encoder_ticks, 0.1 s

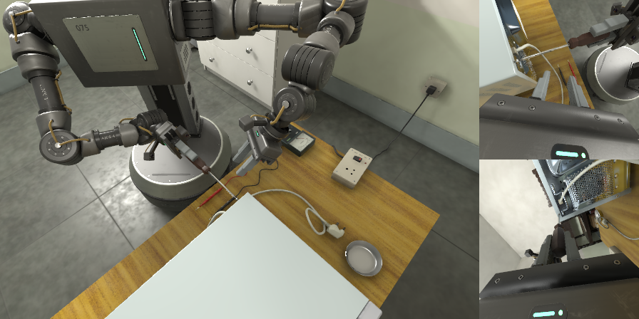R joints 56 -10 -114 104 70 -50 -58, 423 242 254, 69 72 1, -13 13 -98, 22. L joints 111 79 -108 116 -56 25 -122, 454 366 268, 21 -60 -77, -97 -24 -8, 35. Torso joints 431. Camera 821 407 801, -58 -6 -81, -3 100 -6
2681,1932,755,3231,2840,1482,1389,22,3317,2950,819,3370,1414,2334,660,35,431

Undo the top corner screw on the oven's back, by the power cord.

2683,1931,756,3226,2833,1483,1394,12,3316,2950,818,3369,1415,2335,658,35,431
